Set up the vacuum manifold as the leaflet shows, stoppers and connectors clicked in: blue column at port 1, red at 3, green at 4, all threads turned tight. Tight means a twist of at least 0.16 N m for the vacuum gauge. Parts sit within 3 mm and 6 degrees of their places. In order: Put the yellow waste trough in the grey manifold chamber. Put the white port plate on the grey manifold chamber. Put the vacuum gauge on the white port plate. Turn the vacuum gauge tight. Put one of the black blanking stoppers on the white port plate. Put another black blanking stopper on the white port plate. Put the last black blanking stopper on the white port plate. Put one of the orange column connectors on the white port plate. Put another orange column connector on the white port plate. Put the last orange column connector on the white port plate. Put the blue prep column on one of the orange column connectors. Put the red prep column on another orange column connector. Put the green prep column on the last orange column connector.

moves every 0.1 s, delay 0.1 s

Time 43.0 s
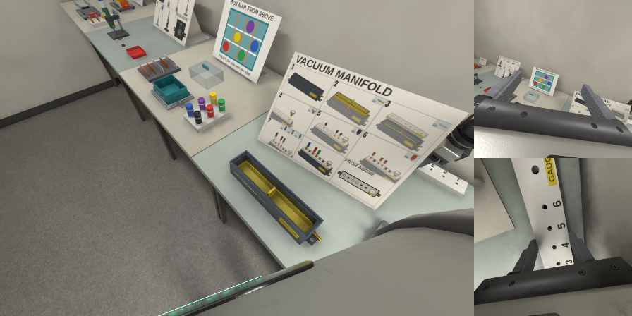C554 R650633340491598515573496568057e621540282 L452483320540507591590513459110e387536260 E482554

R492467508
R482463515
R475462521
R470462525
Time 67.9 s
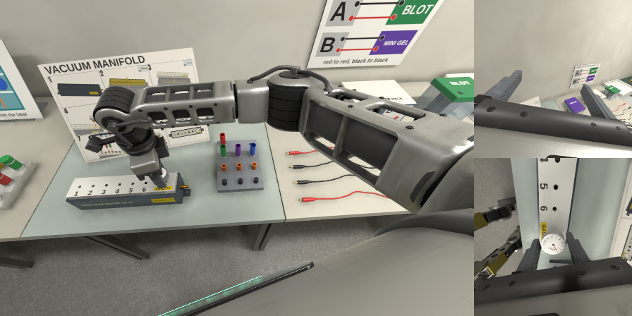C554 R453610314500600500457500590048e525551316 L452483320540507591590513459110e387536260 E482554

R500500500500445500500e500497501
R500500500500446500500
R500500500500446500500
R500500500500448500500
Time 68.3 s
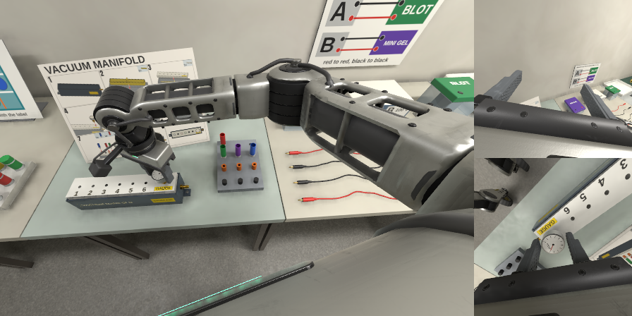C554 R453610314500600500402500520048e525548317 L452483320540507591590513459110e387536260 E482554

R500500500500462500500
R500500500500479500487
R500501500500493500500
R500500500500506500500
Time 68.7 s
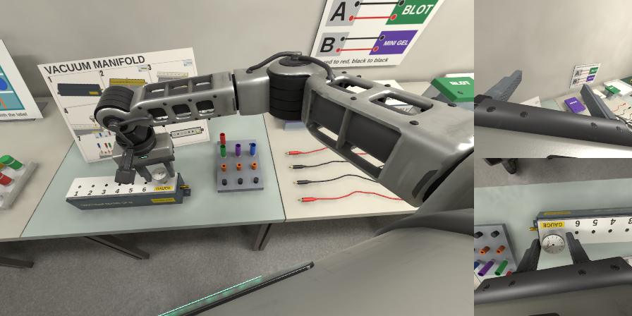C554 R453610314500600500404500473039e525547317 L452483320540507591590513459110e387536260 E482554

R500500500500526500500
R500500500500544500500
R500500500500551500500
R500500500500552500500
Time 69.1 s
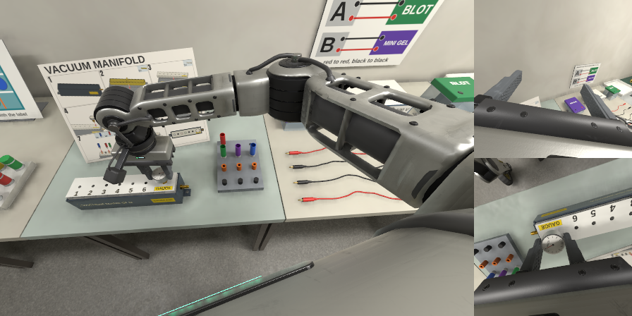C554 R453610314500600500402500518039e525548317 L452483320540507591590513459110e387536260 E482554

R500500500500553500500
R500500500499553500500e501510497
R500500500499553500500
R500500500500553500500
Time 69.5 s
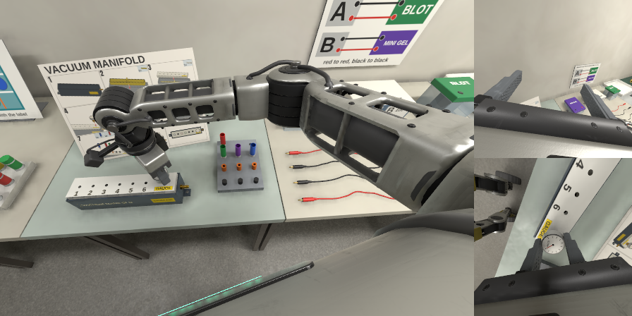C554 R453610314500600500443500582039e525552316 L452483320540507591590513459110e387536260 E482554

R500500500500553500500
R500500500500553501500
R500500500500553501500
R500500500500553500500
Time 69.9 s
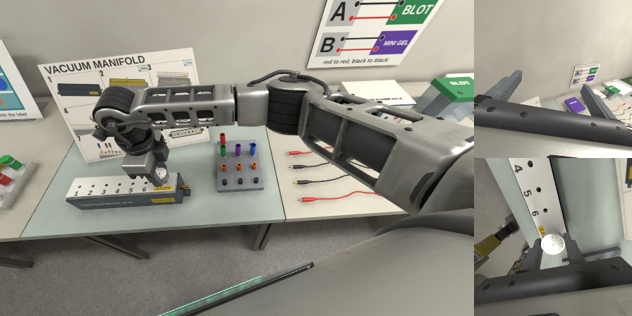C554 R453610314500600500519500598039e525554315 L452483320540507591590513459110e387536260 E482554

R500500500500553500500
R500500500500553501500e501512495
R500500500500553500500
R500500499499553500500
